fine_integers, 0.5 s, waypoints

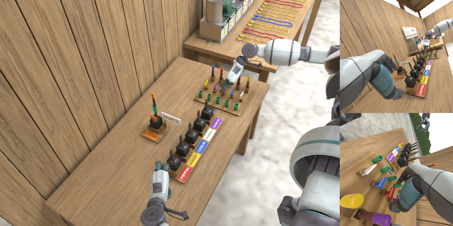R 660 -432 80, 47 3 -88, -6 100 0, 44, tips 22 14 153, 22 101 154, 9 55 93. L 540 319 214, 22 -52 -83, -59 60 -54, 68, tips 21 -14 153, 30 -102 155, 6 -102 155. Base. Camera 150 735 1242, 42 -52 -74, -82 -57 -7
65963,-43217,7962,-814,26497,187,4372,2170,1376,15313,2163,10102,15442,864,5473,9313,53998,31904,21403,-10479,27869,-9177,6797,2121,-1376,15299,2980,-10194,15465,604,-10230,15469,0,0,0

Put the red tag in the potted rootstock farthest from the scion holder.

65945,-43173,5801,-805,26468,183,2255,2164,2591,15318,2159,8922,15450,865,5484,9313,54012,31885,21440,-10473,27868,-9176,6846,2104,-1386,15284,2983,-10193,15467,607,-10251,15434,2,-2,-2
